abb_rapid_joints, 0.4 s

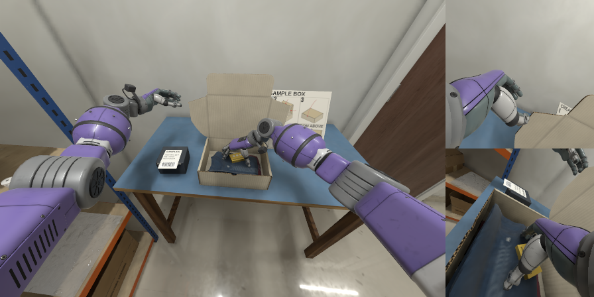R joints 83 28 -58 61 83 -58 -43, 625 -117 53, 2 2 -100, 49 87 3, 96, tips 16 -12 123, 21 105 125, 4 108 126, -13 106 122. L joints 92 12 -12 29 85 -48 0, 784 116 276, 20 -92 -35, -98 -16 -14, 42, tips 15 -18 124, 21 -75 126, 4 -76 125, -12 -76 122. Torso joints 440. Base. Head -6 41. Camera 166 -9 532, 75 -8 -65, -10 -99 0
T_ROB_R: MoveAbsJ [83.0,28.4,-58.0,61.3,83.2,-58.4,-42.9], vmax, fine, tool0;
T_ROB_R: g_MoveTo 96.0;
T_ROB_R: Set_thumb [16.0,-12.2,123.1];
T_ROB_R: Set_index [20.9,104.8,124.5];
T_ROB_R: Set_middle [4.1,108.0,125.6];
T_ROB_R: Set_ring [-12.7,106.2,122.0];
T_ROB_L: MoveAbsJ [92.3,12.0,-12.3,29.4,84.9,-47.7,-0.1], vmax, fine, tool0;
T_ROB_L: g_MoveTo 42.1;
T_ROB_L: Set_thumb [14.9,-18.5,123.9];
T_ROB_L: Set_index [20.8,-75.5,125.5];
T_ROB_L: Set_middle [4.4,-75.7,125.4];
T_ROB_L: Set_ring [-12.2,-75.7,121.6];
Set_torso [439.8];
Set_base [0.0,0.0,0.0];
Set_head [-6.0,40.9];

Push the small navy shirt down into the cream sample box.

T_ROB_R: MoveAbsJ [83.3,27.7,-58.1,59.7,83.2,-58.5,-43.7], vmax, fine, tool0;
T_ROB_R: Set_thumb [14.7,-11.6,123.5];
T_ROB_R: Set_index [20.9,105.4,124.7];
T_ROB_R: Set_middle [3.6,106.4,125.6];
T_ROB_R: Set_ring [-12.7,106.4,122.0];
T_ROB_L: MoveAbsJ [92.5,11.9,-12.2,29.0,85.0,-47.7,-0.4], vmax, fine, tool0;
T_ROB_L: g_MoveTo 42.0;
T_ROB_L: Set_thumb [14.8,-18.7,123.9];
T_ROB_L: Set_index [20.8,-76.2,125.9];
T_ROB_L: Set_middle [4.5,-75.6,125.5];
T_ROB_L: Set_ring [-12.2,-76.2,121.7];
Set_head [-5.8,40.9];
